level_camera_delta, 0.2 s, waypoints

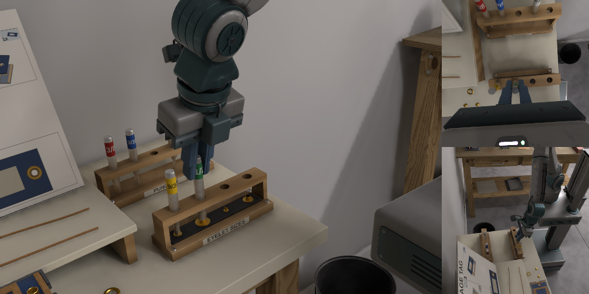R -57 332 602, -16 96 23, 80 0 60, 14. Camera 448, -3 45 89, 100 6 0

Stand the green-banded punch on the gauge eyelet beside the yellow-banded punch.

R500506499500500500486
